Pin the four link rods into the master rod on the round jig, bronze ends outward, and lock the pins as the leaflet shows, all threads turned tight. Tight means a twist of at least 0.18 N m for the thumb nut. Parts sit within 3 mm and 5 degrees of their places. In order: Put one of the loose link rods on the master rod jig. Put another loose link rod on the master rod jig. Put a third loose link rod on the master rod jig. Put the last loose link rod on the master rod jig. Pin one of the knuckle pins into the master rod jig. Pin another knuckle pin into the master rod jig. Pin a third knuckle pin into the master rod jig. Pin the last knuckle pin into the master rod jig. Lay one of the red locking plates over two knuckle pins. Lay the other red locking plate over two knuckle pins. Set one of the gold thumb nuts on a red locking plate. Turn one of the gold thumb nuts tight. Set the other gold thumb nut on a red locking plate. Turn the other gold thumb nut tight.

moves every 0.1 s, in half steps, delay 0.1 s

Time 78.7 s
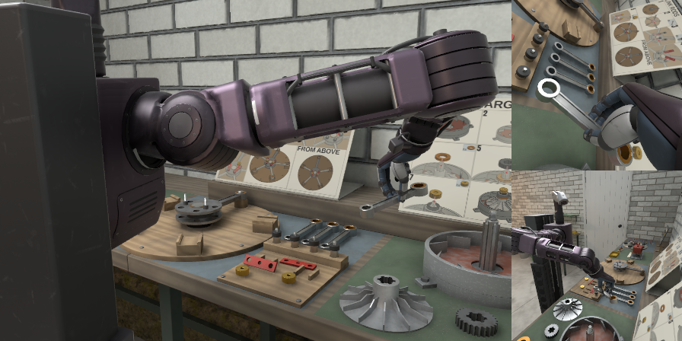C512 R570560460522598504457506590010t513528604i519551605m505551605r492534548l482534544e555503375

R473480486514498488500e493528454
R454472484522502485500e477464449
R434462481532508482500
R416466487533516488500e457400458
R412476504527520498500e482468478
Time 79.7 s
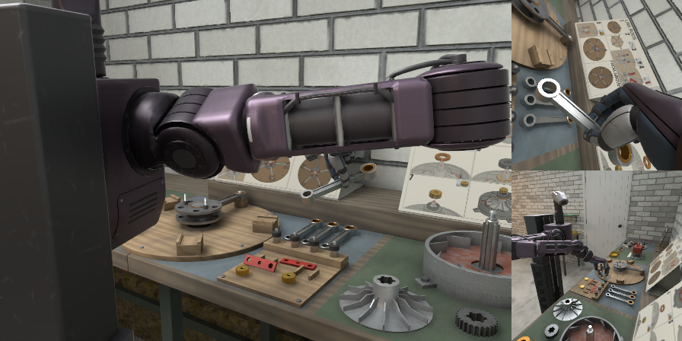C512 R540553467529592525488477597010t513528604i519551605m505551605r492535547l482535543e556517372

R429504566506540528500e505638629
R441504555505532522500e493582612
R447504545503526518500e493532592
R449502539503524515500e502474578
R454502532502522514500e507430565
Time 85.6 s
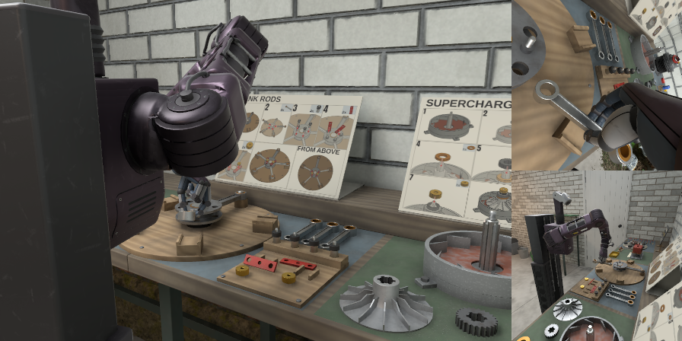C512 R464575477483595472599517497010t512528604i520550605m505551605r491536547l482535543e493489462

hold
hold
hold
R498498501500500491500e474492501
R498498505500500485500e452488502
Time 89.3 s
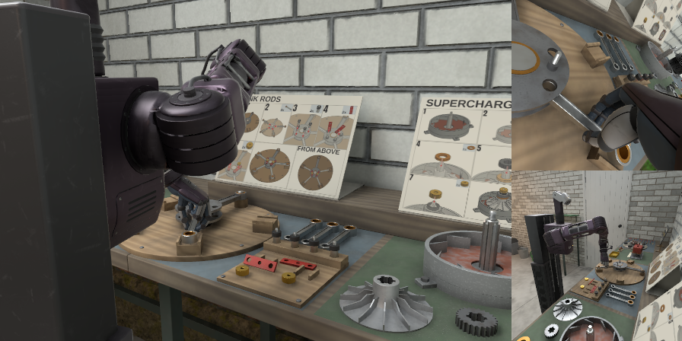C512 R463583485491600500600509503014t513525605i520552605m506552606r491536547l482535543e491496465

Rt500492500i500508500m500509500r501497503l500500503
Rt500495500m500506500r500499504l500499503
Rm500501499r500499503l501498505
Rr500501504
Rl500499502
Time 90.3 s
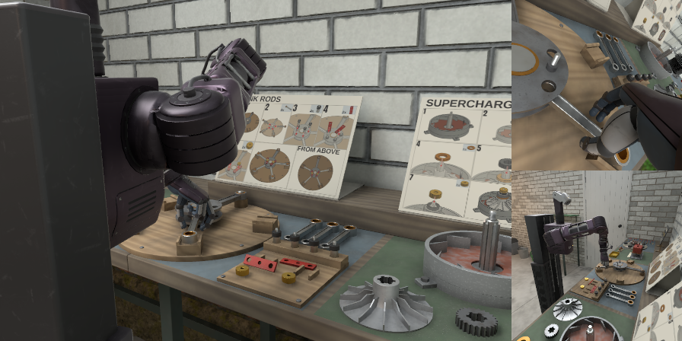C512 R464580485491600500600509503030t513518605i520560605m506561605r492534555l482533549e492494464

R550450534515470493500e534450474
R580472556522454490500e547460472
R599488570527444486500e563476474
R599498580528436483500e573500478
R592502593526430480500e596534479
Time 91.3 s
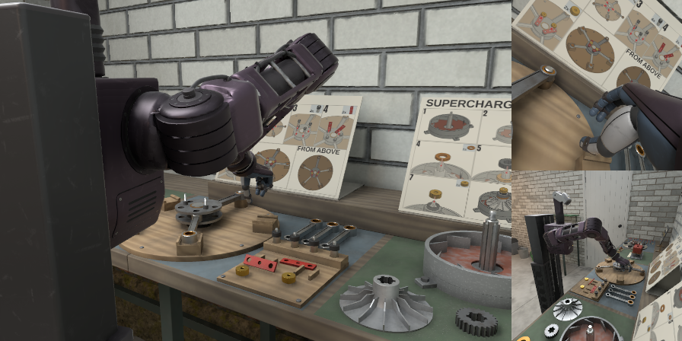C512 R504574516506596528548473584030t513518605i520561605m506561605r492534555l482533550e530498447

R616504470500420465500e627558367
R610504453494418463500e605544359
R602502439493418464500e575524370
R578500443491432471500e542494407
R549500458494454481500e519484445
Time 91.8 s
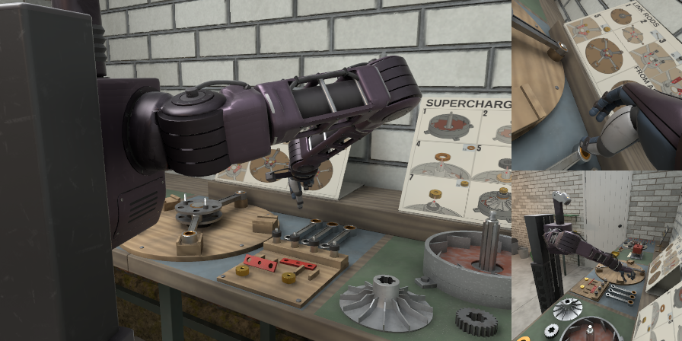C512 R528575507514594530486472595030t513518605i520561605m506561605r492534555l482533550e550506423

R522500477495474489500
R513500485497482493500
R513500485497484493500
R514500483497484493500e499484492
R514500483494484492500e501492488
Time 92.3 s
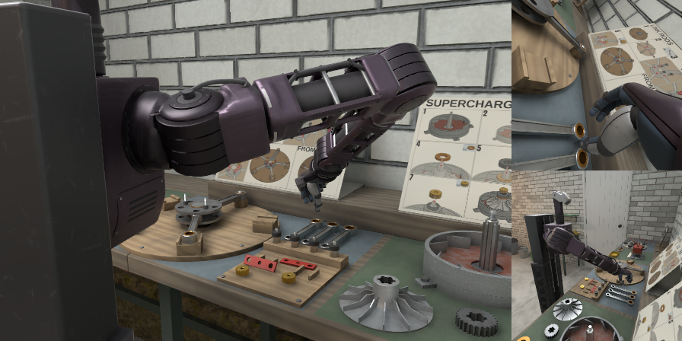C512 R535576501516594530462478590030t513518605i520561605m506561605r492534555l482533550e553501415

R512500484495484494500e504498485
R512500484495484494500e506504484
R515500485497482493500e506506484
R517500484496482491500e506508484
R515500485497480493500e507510482
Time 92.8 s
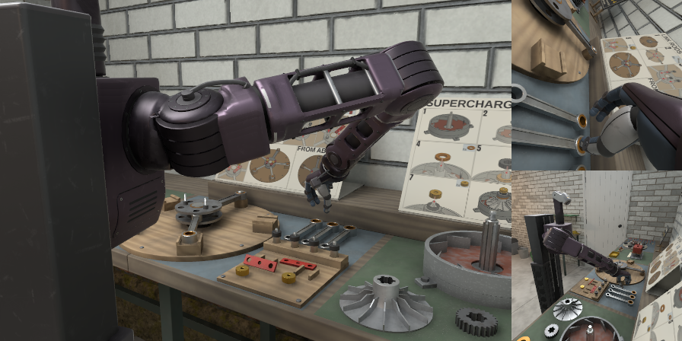C512 R539576497517594528449484584030t513518605i520561605m506561605r492534555l482533550e554502411

R511500484497480493500
R510500483497478493500
R513500481496478491500
R516498482496480491500
R514498483497480493500
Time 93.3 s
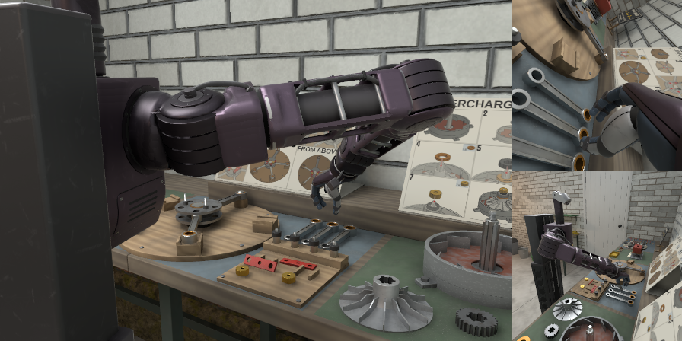C512 R543576493518594529434490575030t513518605i520561605m506561605r492534555l482533550e557509405

R518504481494474492500
R527514473492464488500
R527528473492466486500
R516540482496478491500
R503538492
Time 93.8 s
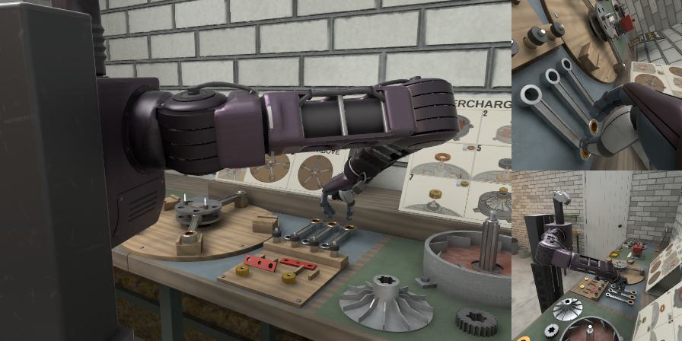C512 R548581488519594528419499558030t513518605i520561605m506561605r492534555l482533550e557515403

R497524499499498498500
hold
hold
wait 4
R496498500
hold
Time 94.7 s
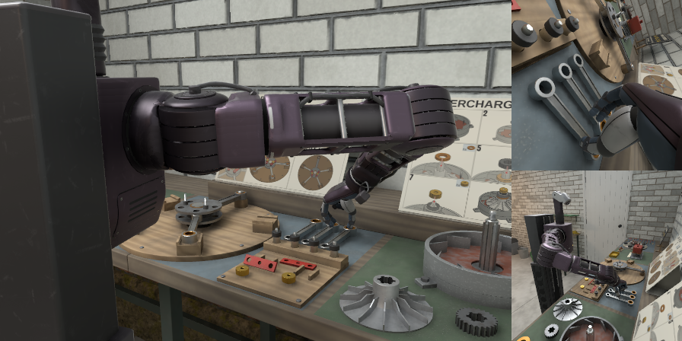C512 R548584488520594528418500558030t513518605i520561605m506561605r492534555l482533550e557516404

hold
hold
R498514501
R498532501
R498544501
R498542501
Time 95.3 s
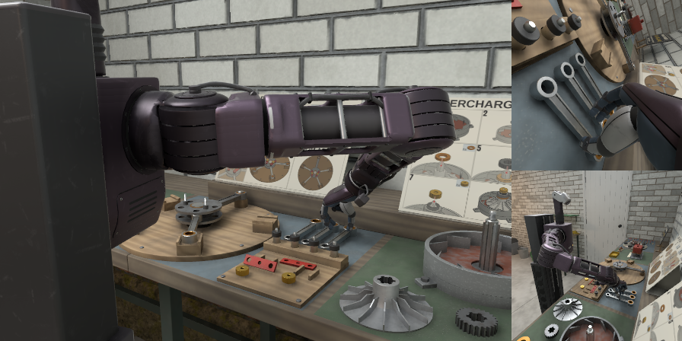C512 R548588488520594528418500558030t513518605i520561605m506561605r492534555l482533550e557518405

R498526501
hold
hold
hold
Rt500505500i500496500m500496500
hold
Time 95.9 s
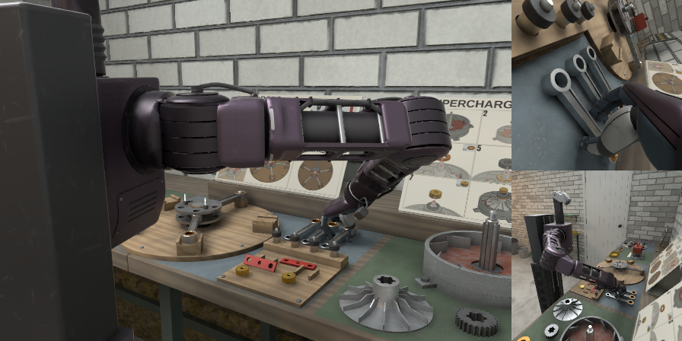C512 R548592488520594528418500558030t513518605i520560605m506561605r492534555l482533550e557520406

Rt500505500i500496500m500496500
Rt500505500i500496500m500496500
Ri500496500m500496500
Rt500504500i500496500m500496500
Rt500504500i500496500m500496500
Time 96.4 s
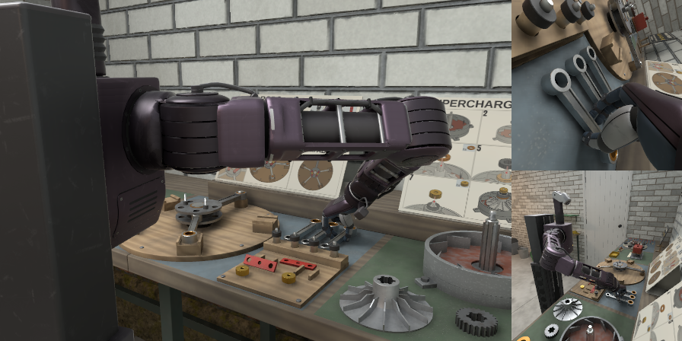C512 R548592488520594528418500558016t513525605i520554605m506554605r492534555l482533550e557520406

Rt500504500i500495500m500496500
Rt500501500i499500500m499500500
Rt500507498i499497499m499498499l500500499
Rt501514495i499495498m499495498r500500498l500500498
Rt502518493i499492497m500492496
Ri499492497r500500497l501500498
Ri498490497m500491496l501500498
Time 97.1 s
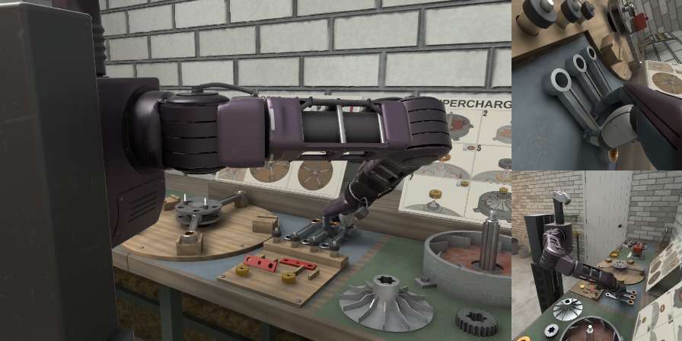C512 R548592488520594528418500558010t513529604i520552605m505552605r492534554l482533548e557520406

R497482499r500500498
R497456499t501517494r500500498l500500498
R494422501500496500500i499491497m499492497r500500498l500500498
R484396498501490497500
R467382499502482495500r500500498l500500498e501454482
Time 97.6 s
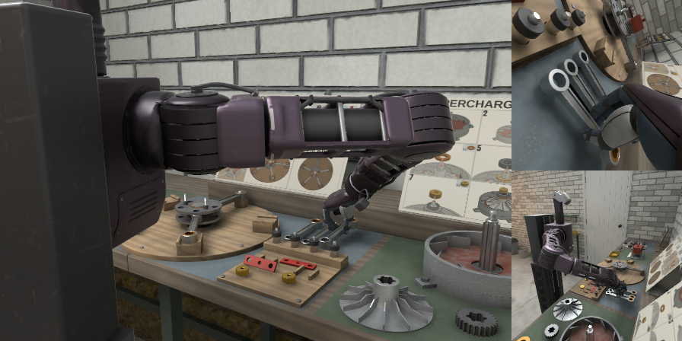C512 R548583488519594528417500556010t513529604i520551605m505551605r492533550l482533545e557516403

R449378499502472490500e498448490
R430384501501460487500
R416390503502450484500
R399406504499442483500r500501499l500501499
R385428503498434481500
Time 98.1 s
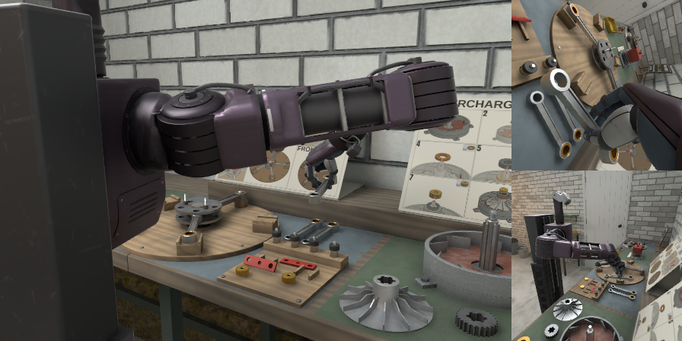C512 R534556489519592535405508530010t513529604i520551605m505551605r492533549l482533544e556505405

R375452504495426480500e474460573
R366474503494420481500e463462589
R365482506492418482500r500501499l500501500e454464597
R364478504493418484500e443468602
R373466504494424483500e437466594
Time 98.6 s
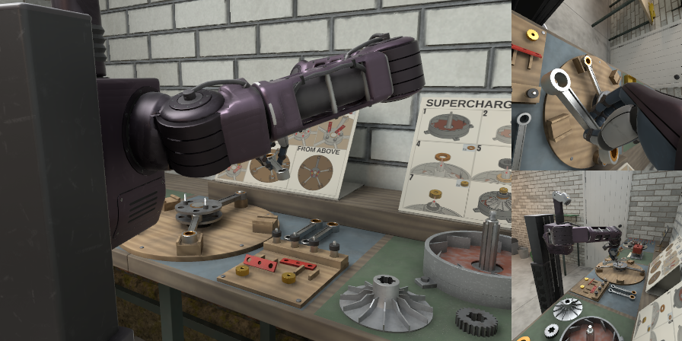C512 R504547490509591540408523469010t513529604i520551605m505551605r492535548l482535543e547496426

R378456502497428484500e428460585
R395452501500438485500r499501500e427450568
R419456501501452488500e435452546
R449470499501470493500e456468529
R475484498501486497500e480488513
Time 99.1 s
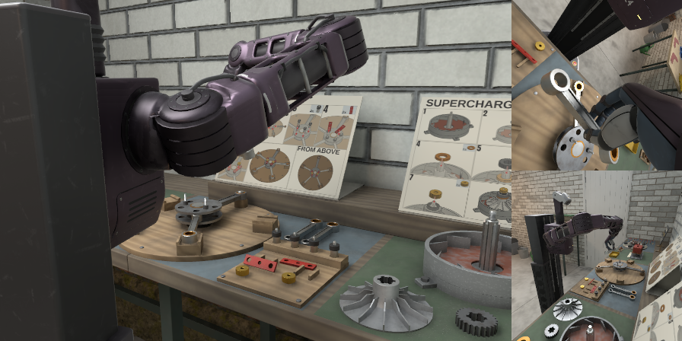C512 R479538491500591541439532428010t513529604i520551605m505551605r491536547l482535543e531486441

R493494499500496500500e495498504
Re498498501
R497498499
hold
B500500501
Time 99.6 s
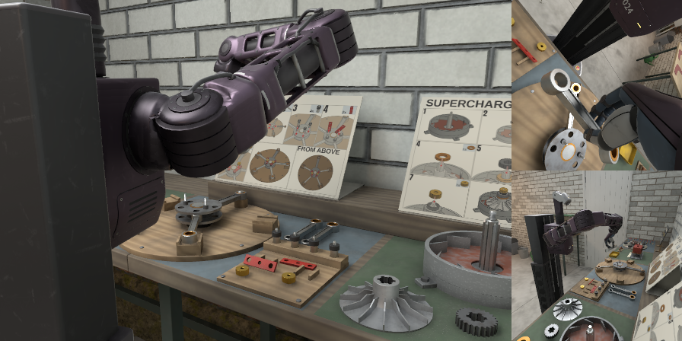C512 R478537491498591541441532426010t513529604i520551605m505551605r491536547l482535543e530485441

B503502508
B508504521
B515507536
B520509550
B524512561
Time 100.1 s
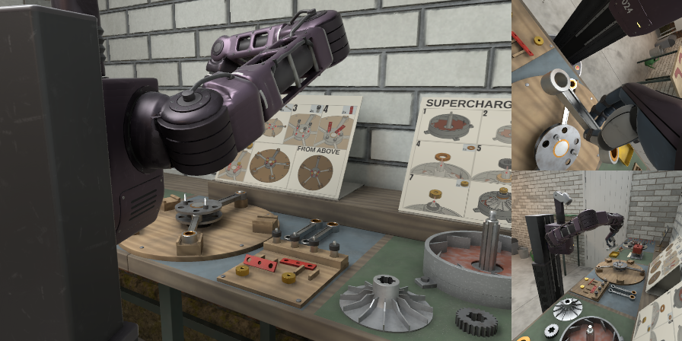C512 R471536495496591541445533423010t513529604i520551605m505551605r491536547l482535543e527485449

B527514570
B529515575
B530516577
Rt500516494i498490496 B530516575
B528514570
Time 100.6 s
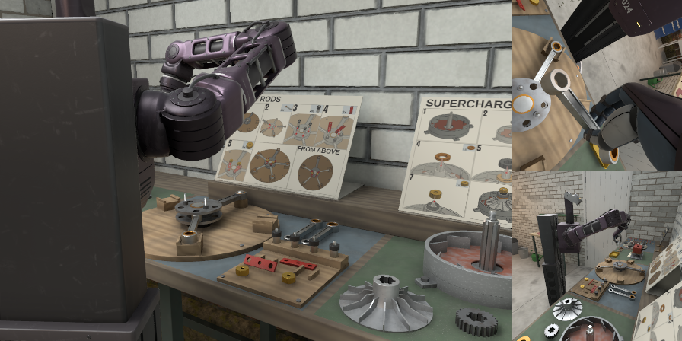C512 R441537517486591539466532412010t513529604i520551605m505551605r491536547l482535543e506485485

B524512562
B519510551
B515508538
B509504521
hold
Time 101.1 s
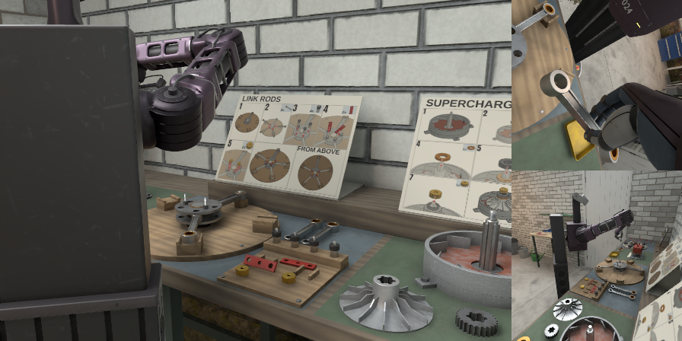C512 R411537528479591535485532407010t512529604i520551605m505552605r491536547l482535543e482485510

hold
hold
hold
hold
hold
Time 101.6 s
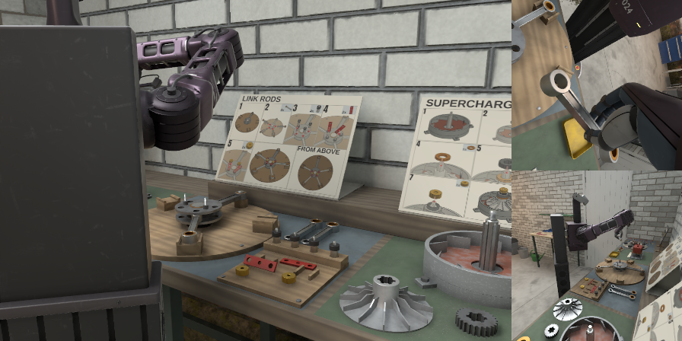C512 R410537528478591535486533406010t512529604i520551605m505552605r491536547l482535543e481485511

hold
hold
R510518479496490502500
R524542458490478503500
R541568436486466503500
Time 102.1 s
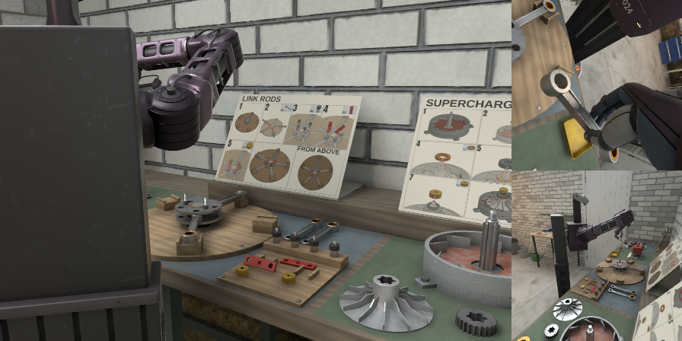C512 R411539526476592533489531405010t512529604i520551605m505552605r491536547l482535543e483488512

R548582423486460503500e542548504
R547586416479456512500e548560503
R541582418469454523500e552578501
R539576434460458536500e557598498
R539570456458464538500t502516494i499491497m500491496e551600493
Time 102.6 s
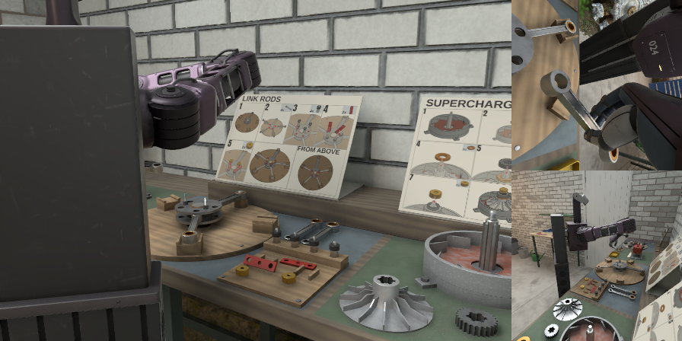C512 R421558508459591505520514403010t512529604i520551605m505552605r491536547l482535543e495505513

R529570475467476531500e533580493
R516570486480488518500
R505566492493496507500
R500554496
R500534498
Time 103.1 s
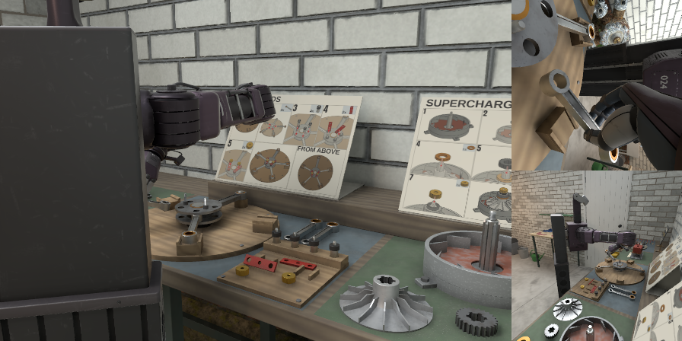C512 R426573503444581481532500405010t513529604i520551605m506551605r491536547l482535543e499518512

hold
R498502500500500498500
R498498498
hold
R500496498498500500500
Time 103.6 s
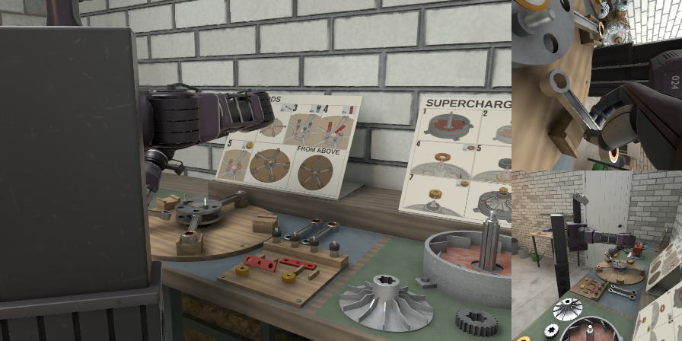C512 R426578503445581481533500405010t513529604i520551605m506551605r491536547l482535543e498521512

R502496502496502498500
R506496505494504495500
R508496503
R508498501
R508498501
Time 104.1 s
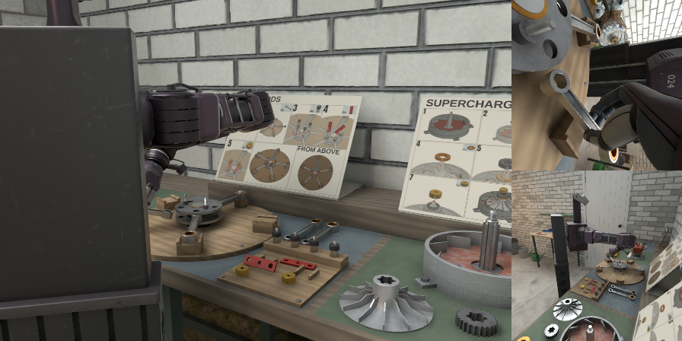C512 R427578503446582479531497405010t513528604i520551605m506551605r491536547l482535543e499521512

R506496501
R504494500
R500494500
R498494498500500496500
R498498498503500492500e491484505
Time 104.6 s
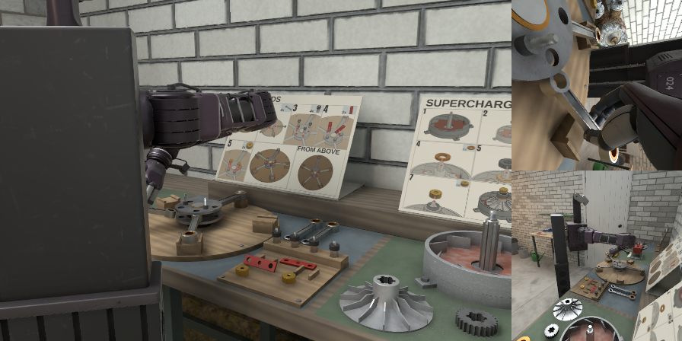C512 R428577504446582479531497405010t513528604i520551605m506551605r491536547l482535543e500520511

R496506498506500484500e485482509
R496512498508500481500
R496514498508500477500
R500516498508500477500e471476513
R502518498508500477500e464468514
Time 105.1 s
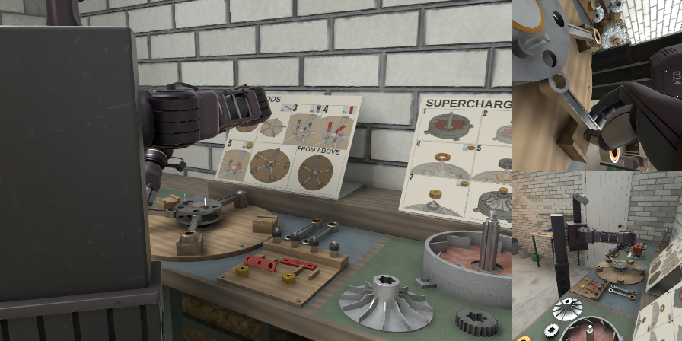C512 R428580504458589484530497405010t513528604i520551605m506551605r491536547l482535543e494517514

R502514498506500483500t503516494
R500506498503500490500
hold
hold
hold
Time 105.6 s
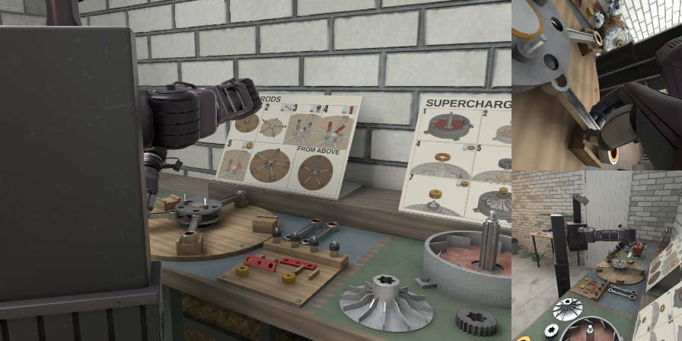C512 R429582504467593487530497405010t514528604i520551605m506551605r491536547l482535543e491514515

R508500501504496496500
R518502504509492493500
R523504506509492495500
R522502504
R514500503
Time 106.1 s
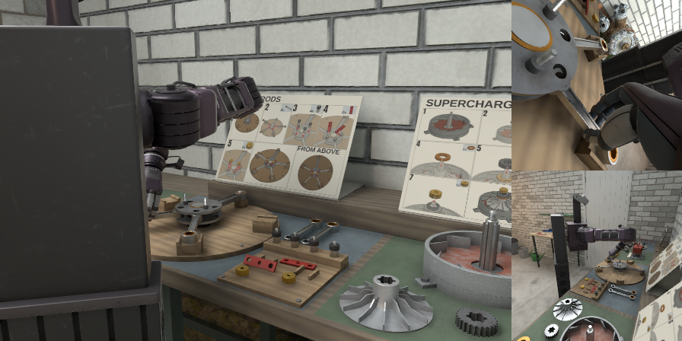C512 R432583505470595489534500406010t514528604i520551605m506551605r491536547l482535543e491513515

Rt500517494
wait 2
Rt501513496i498493498m499494497
Rt500504499i499498499m500498499
Rt500499500i500501500m500501500
Rt500497500i501503500m500503500
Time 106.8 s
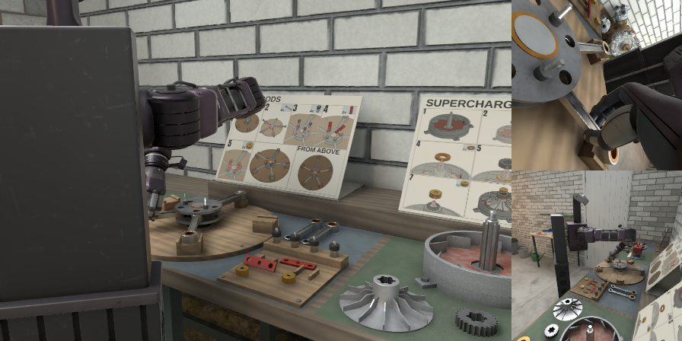C512 R434583506470595489534500406011t513527605i520551605m505551605r491536547l482535543e493513515

Rt500495500i501505500m500505500
Rt500491500i500509500m500509500r500500501l501498502
Ri500507500m500507500r500498505l500499502
Rt500495500r500499504l500498505
Rl500499504
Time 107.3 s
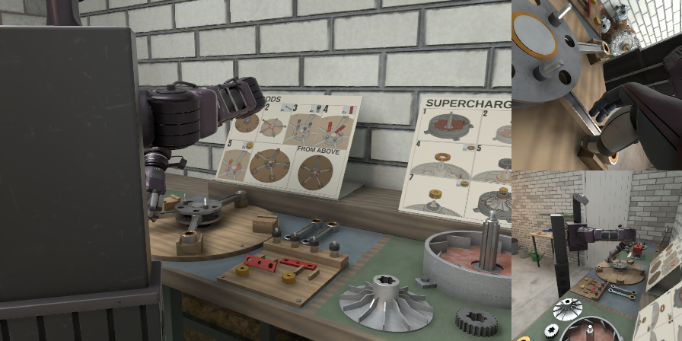C512 R434583506470595489534500406030t513518605i520561605m506560605r491534551l482534546e493513515

Rr500500502l500500503
Rl501500501
Rr500500502l501500501
R498494498t500501500l501500501
R498470498r500500502l500500501e504476496
R502440500502504498500l500500501e507446491
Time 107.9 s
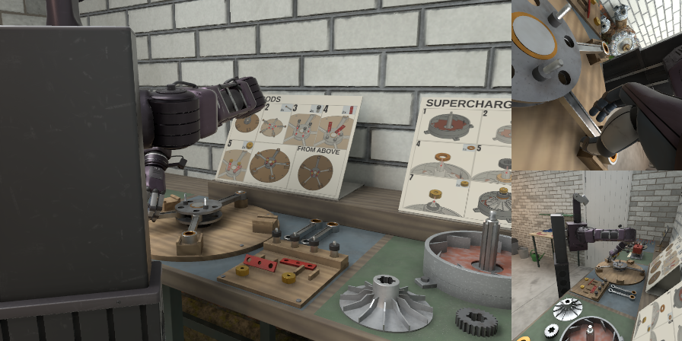C512 R434581506470595489534500406030t513518605i520561605m505561605r491534554l482533549e493512514

R511410511513520493500e523418476
R520394522524540486500e542410460
R533388534532560483500e560416444
R542392539534574483500e567426433
R552412542531584489500e578456426
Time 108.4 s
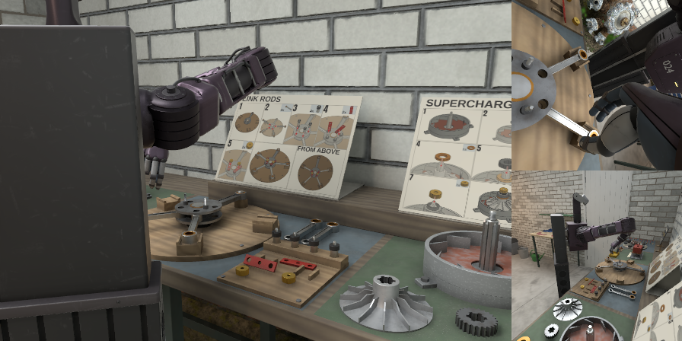C512 R440558513480597516500517401030t513518605i520561605m505561605r491534555l482533550e503492504

R556436542524586496500
R560462546516588506500
R561476554511590515500
R561488556504590521500
R562490559500588524500
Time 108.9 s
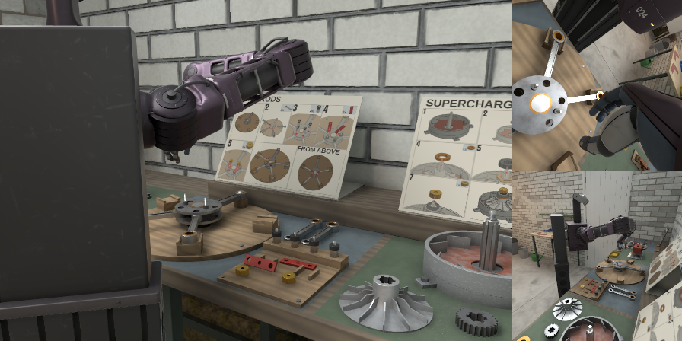C512 R455548525495593537434525429030t513518605i520561605m505561605r491534555l482533550e522495488

R562480559499588526500e554556443
R560468558501586526500
R557460554504582524500
R549460547506572523500
R539464536508556517500
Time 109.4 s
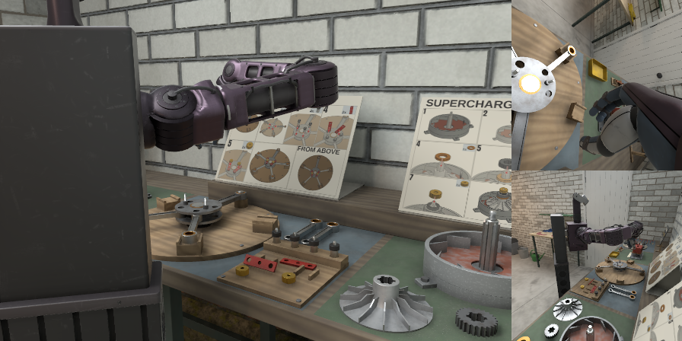C512 R469541539502592539401507488030t513518605i520561605m505561605r491534555l482533550e532506476

R527472527507542511500
R514484516505524507500
R503494506502510502500
hold
hold
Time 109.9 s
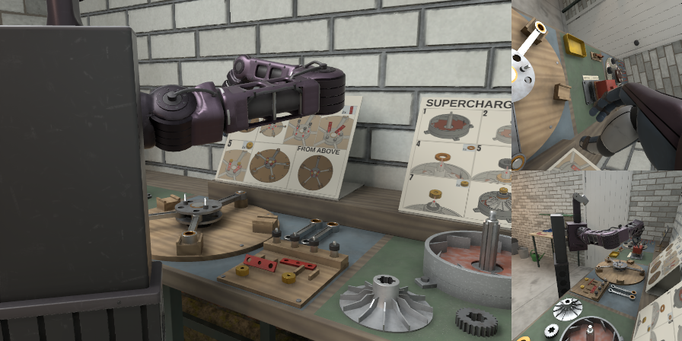C512 R474537542504591541400501508030t513518605i520561605m505561605r491534555l482533550e533507473

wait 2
B500500499
B500500492
B500500480
B500500464
R500498498 B500500450
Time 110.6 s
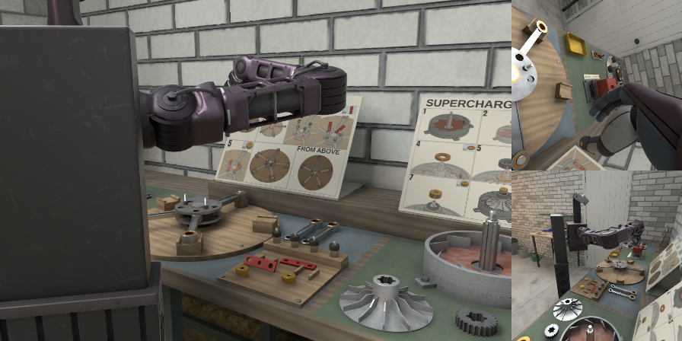C512 R478538541506591541401501511030t513518605i520561605m505561605r491534555l482533550e536507467

B499500438
B499500430
B500500425
B500500423
B500500424
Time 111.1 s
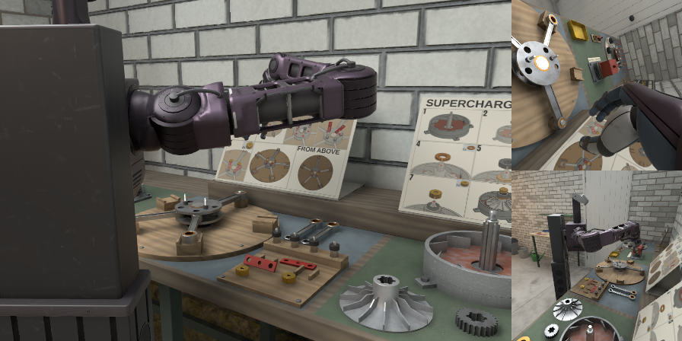C512 R505537525515591538406501534030t513518605i520561605m505561605r491534555l482533550e545507438

B499500429
B500500435
B500500446
B500500459
B500500474
